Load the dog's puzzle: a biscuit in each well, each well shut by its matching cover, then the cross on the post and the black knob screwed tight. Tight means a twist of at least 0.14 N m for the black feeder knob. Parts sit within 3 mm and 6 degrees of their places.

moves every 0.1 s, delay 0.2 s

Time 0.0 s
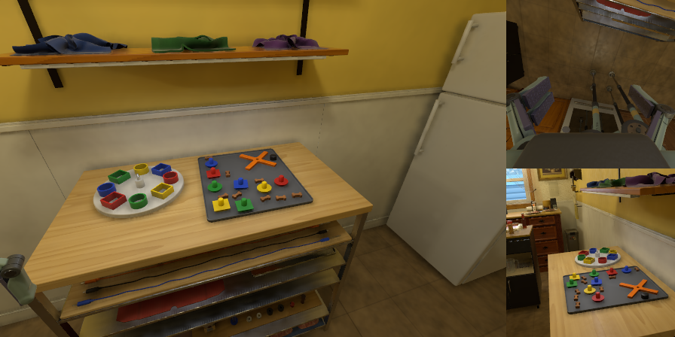C532 R420566279500600500587500549120e420547199 E470531

hold
B503499499
B512498495
B525495489
B537492483
B548489478
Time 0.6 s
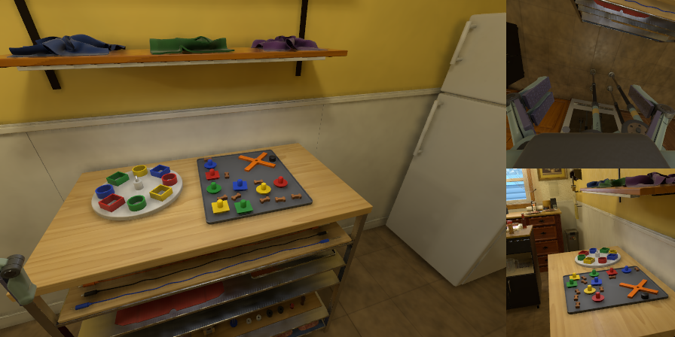C531 R420566279500600500587500549120e420548199 E470531

B556487475
B561486473
B566485471
B567485470
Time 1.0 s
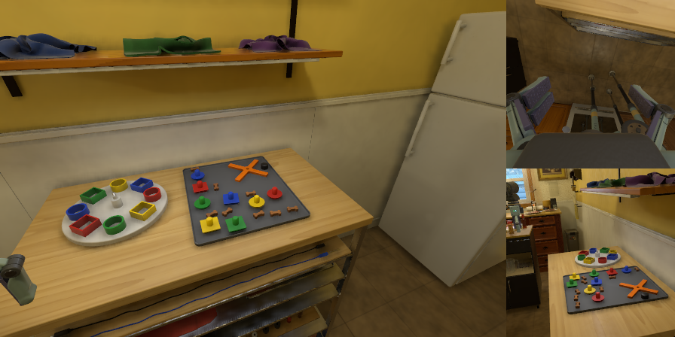C532 R420566279500600500587500549120e421547195 E470531

B565485471
B560486473
B554488476
B545490480
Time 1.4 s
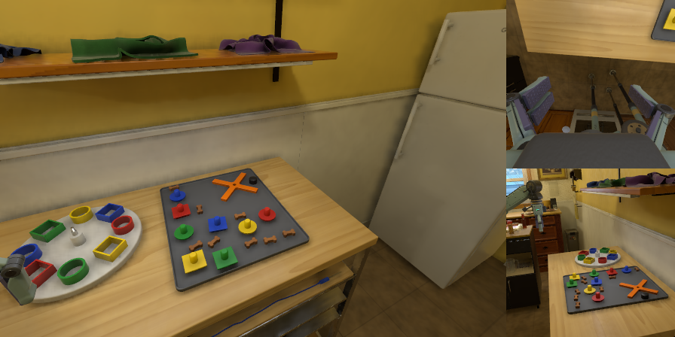C532 R420566279500600500587500549120e420547198 E470531

B534493485
B522495490
B510498495
hold
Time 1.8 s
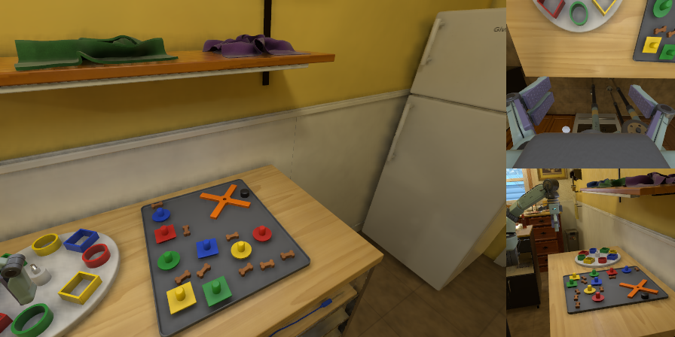C532 R420566278500600500587500549120e420547198 E470531

hold
hold
hold
hold
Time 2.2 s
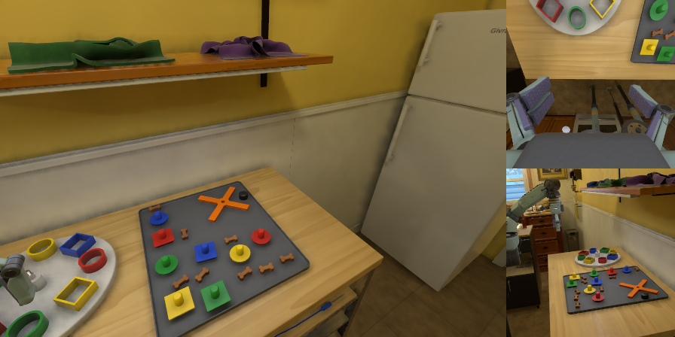C532 R420566279500600500587500549120e420547199 E470531

hold
E501501
E516511
E543528
E572546
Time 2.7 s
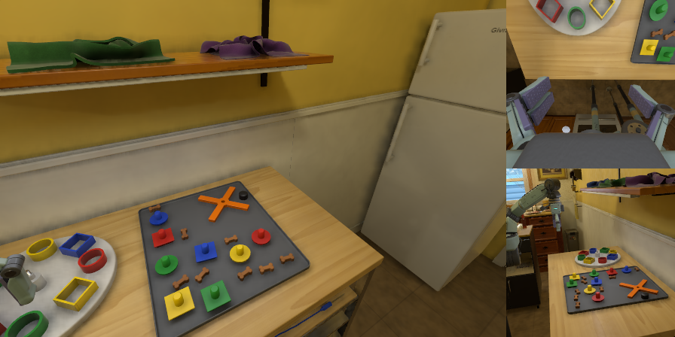C532 R420566279500600500587500549120e420547199 E470531

E585554
E575548
hold
hold
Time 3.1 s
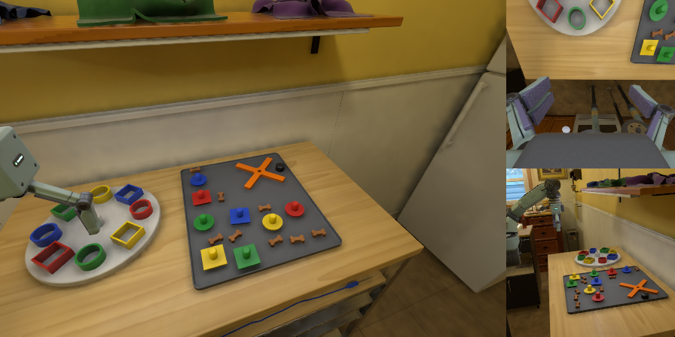C542 R437562299500600500597500524120e415543222 E486541

hold
hold
hold
hold
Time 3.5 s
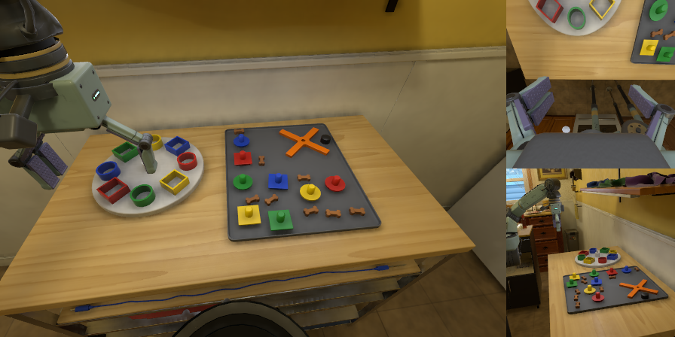C546 R446561307500600500599500512120e415542233 E493545

hold
R507499501
R517497503500501500460
R533495507500502500460e499496524
R546494509500503500460e497499540
R555494511500503500460e499498550
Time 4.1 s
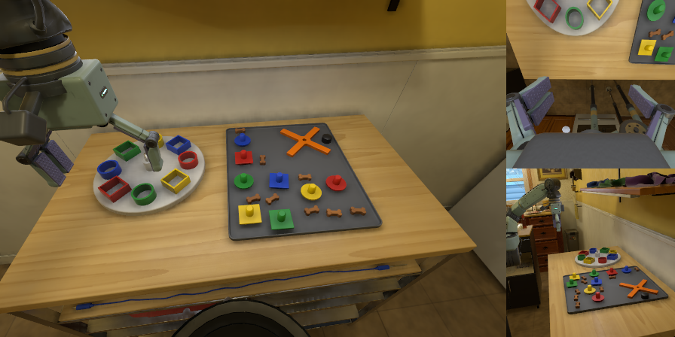C546 R451560307500600500599500511119e415540237 E493545

R558495511500503500460e504493552
R560501511500503499460e510487547
R560509511500504499460
R559520512500503499460
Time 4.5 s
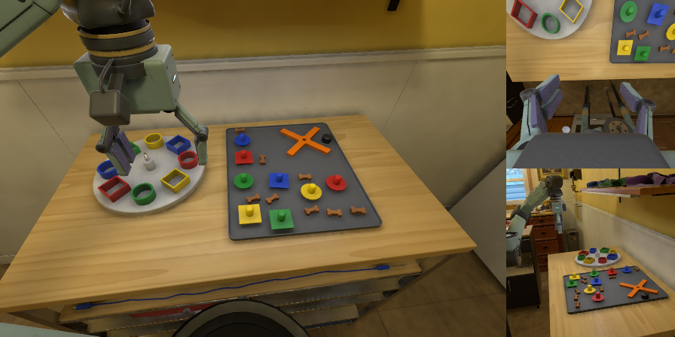C546 R473558311499600500600501507088e417537257 E493545

R561530512500503499500e516495549
R559538512500503499500e516506557
R560544512500504499500e520516567
R559546512501503499500e526521569
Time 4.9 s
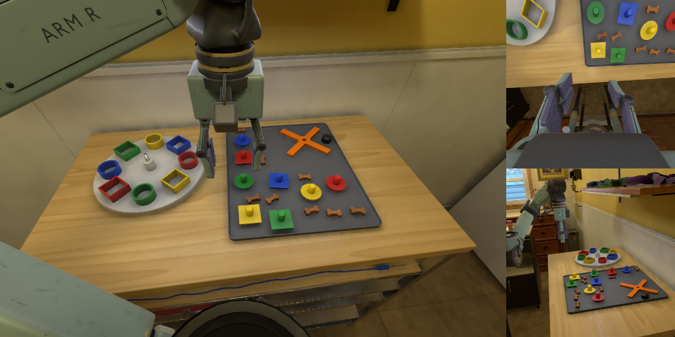C546 R495565315499600500600501503056e423533270 E493545

R561548512501503499500e532525570
R561548512500503499500e540523565
R559544511500504499500
R557539511501504499500e546520549
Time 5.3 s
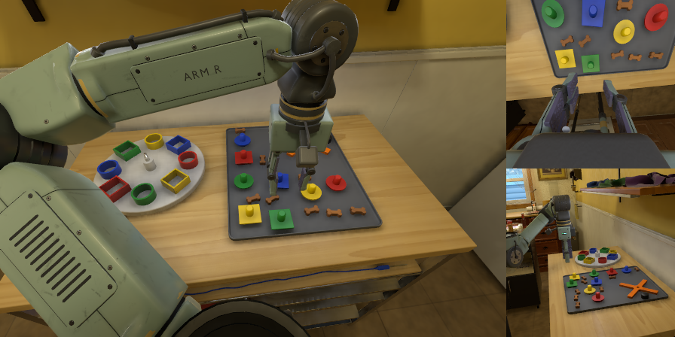C546 R519583320499600500600501498044e434539298 E493545

R553534511501503499500e545522543
R539526509e534517529
R525517506501501499500
R512508503
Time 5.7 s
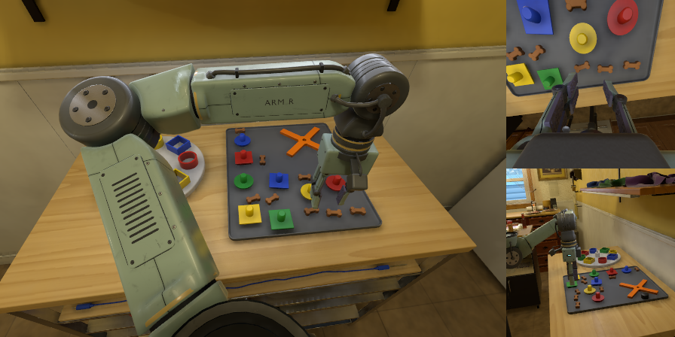C546 R545601324499600499600501493044e457548321 E493545

R504503501
hold
hold
R499502501
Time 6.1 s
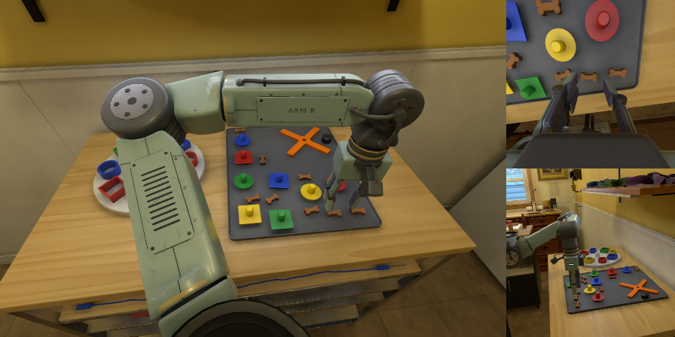C546 R549604325500600500600500492044e460549323 E493545

R499504501
R498511500
R498517500500501500500
R499519500
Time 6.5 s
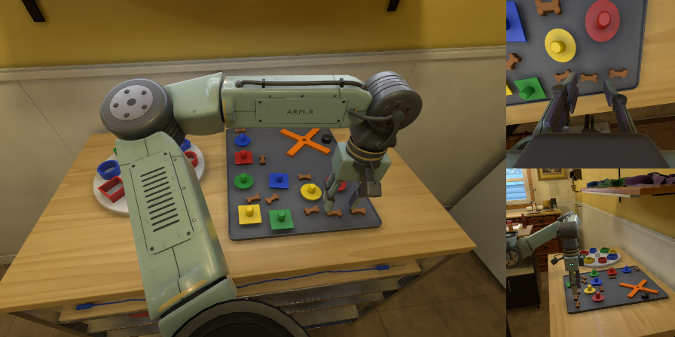C546 R549605325500600500600500492044e459550323 E493545

R500515500
R500509500
R500504500500500500488
hold
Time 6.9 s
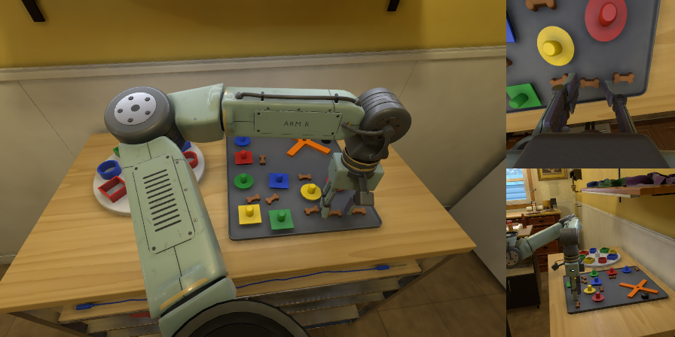C546 R549612325500600500600500491044e458554324 E493545

R500501500
hold
hold
hold
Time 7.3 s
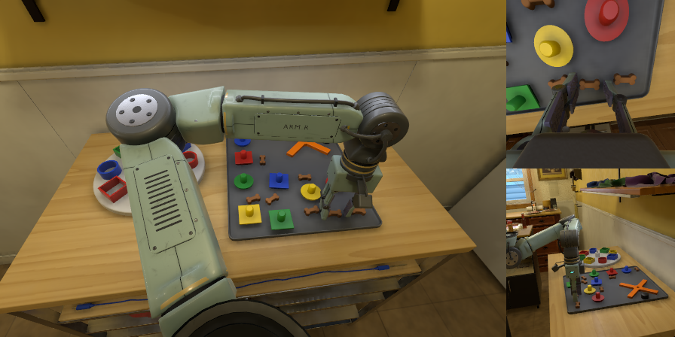C546 R549613325500600500600500491044e459554324 E493545

hold
hold
hold
R500492500
R497482501
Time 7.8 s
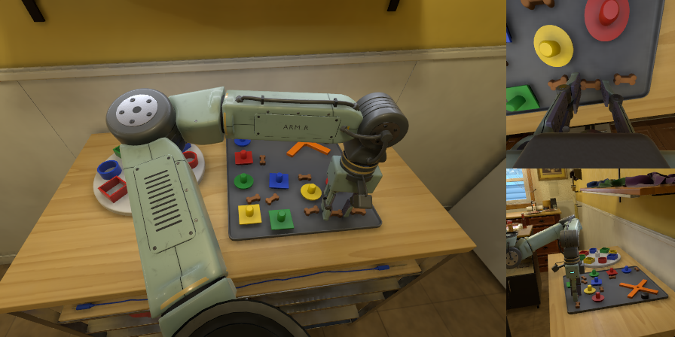C546 R549613325500600500600500491034e458554324 E493545

R487474503500502500500e488489490
R475472505500504500500
R459479509500506500500
R447489512500508500500
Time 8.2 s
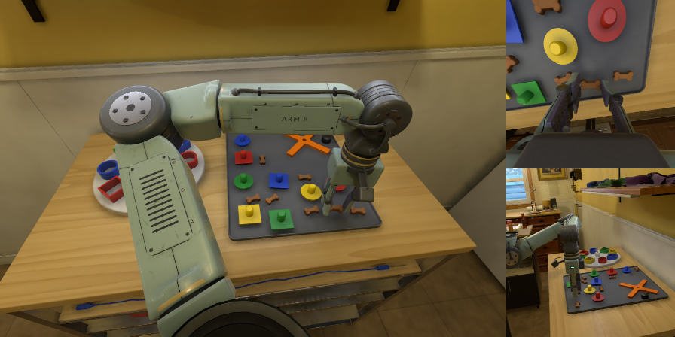C546 R545605326500600500599500490034e454551320 E493545

R438497513499509500500e450518467
R437499513499510500500e453514462
R435500514500510501500e456504455
R436500514500510501500e461500453
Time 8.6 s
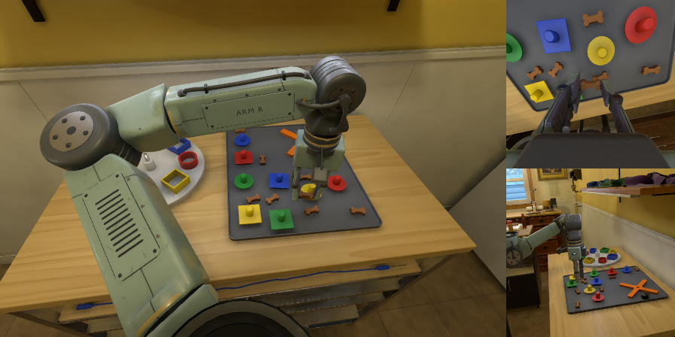C546 R527601330501600500598499480034e439555312 E493545

R435501514500510501500e467493450
R435501514500510501500e472501455
R436500514500509501500e478497457
R437500514500509501500e483497461
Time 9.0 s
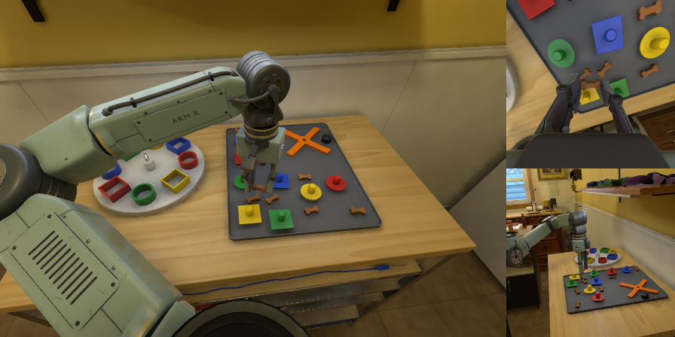C546 R497601337501600500594499465034e420556288 E493545

R436500514500510501500e486503467
R438500513500510501500e489501470
R440500513500509500500e492496472
R444500512501508501500e495498480
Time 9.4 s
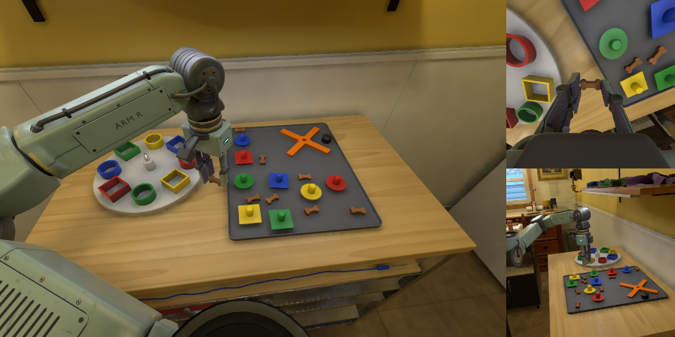C546 R471601343501600500588499452034e413557273 E493545

R459502509501507501500e496504489
R473504507500505501500e497506495
R488503504e499503499
hold
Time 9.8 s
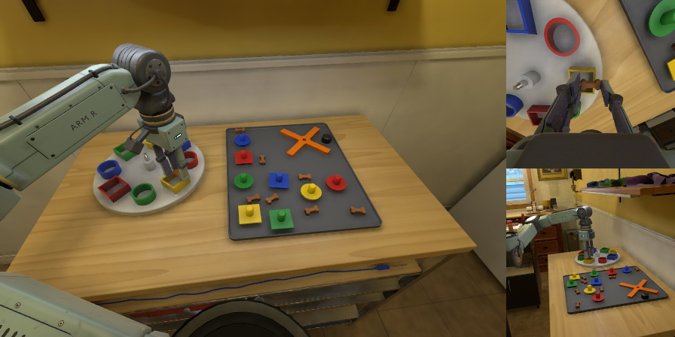C546 R450601347501600500582499443034e411558267 E493545

hold
hold
hold
R501501500
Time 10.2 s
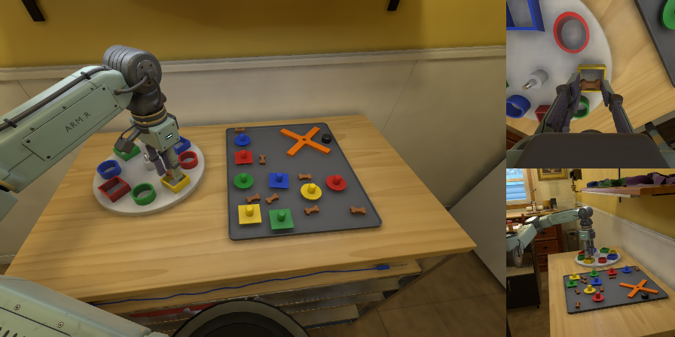C546 R449601348500600500582500442034e411557267 E493545

R502502500
R502504500
R501505500
R500506500
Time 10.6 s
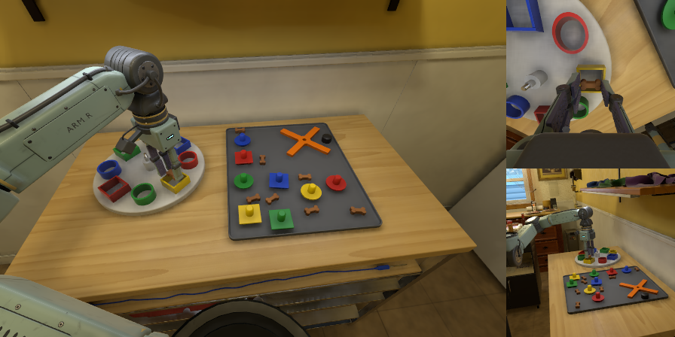C546 R449602348500600500582500442034e411558268 E493545

R500506500500500500508
hold
hold
hold
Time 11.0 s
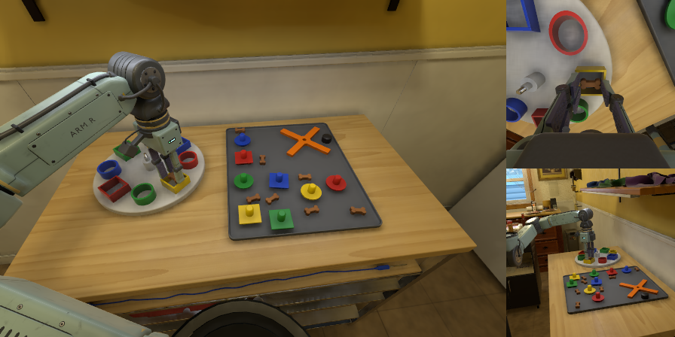C546 R449604348500600500582500442038e411559268 E493545

hold
hold
R508493499500499500500
R519486497500497500500
R536485494500495500500e506485509
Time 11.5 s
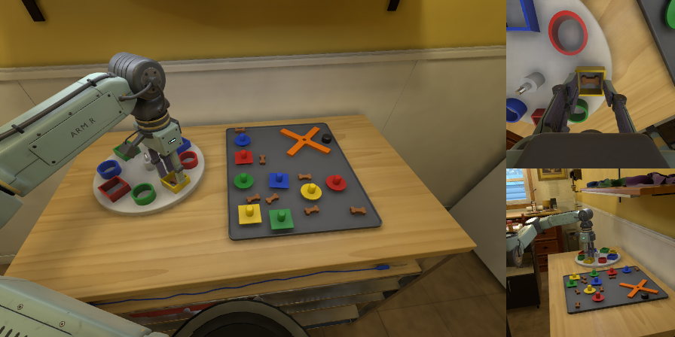C546 R449604348500600500582500442043e411559268 E493545

R550488491500493500500e509482514
R561494489500492500500e511482519
R565498489500492500500e514483525
R567499489500491499500e517483529
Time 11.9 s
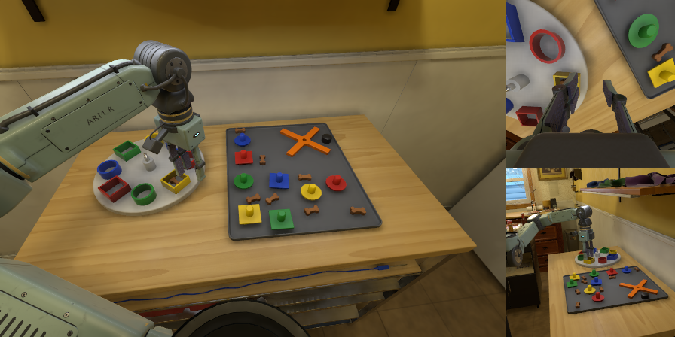C546 R469599344499600500587500450043e415552273 E493545

R567500488500491499500e521483532
R566500488500491499500e522495540
R567500488500491499500e526499544
R568500489500491499500e531499547
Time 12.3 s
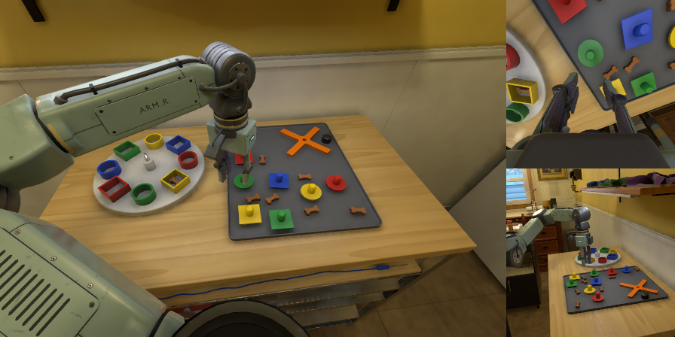C546 R496599339499600500592501461043e423546287 E493545

R568501489500491499500e537501548
R566501489500491499500e541504548
R566503488500491499500e546508548
R566505488500491499500e551500541
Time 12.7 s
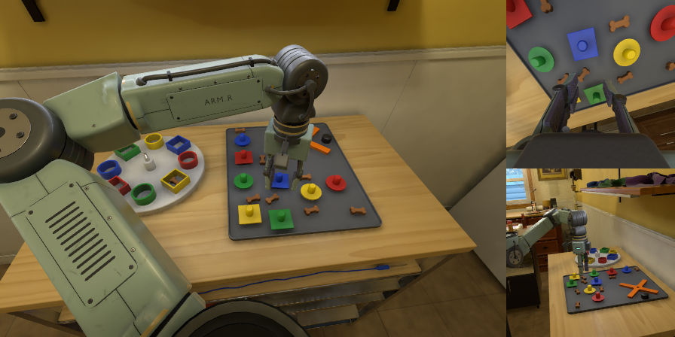C546 R520599335500600500596501472043e433545301 E493545

R566507488500491499500e555502538
R562507490500492499500e555507534
R558508490500492499500
R543507493500494499500
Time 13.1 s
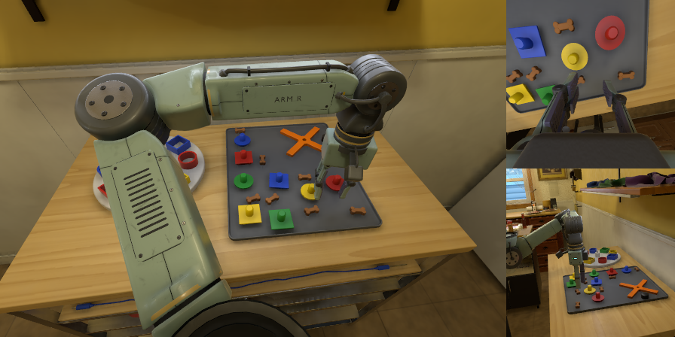C546 R550601329499600500599501486043e461547323 E493545

R527504496501496499500
R512502499
R504500500
hold
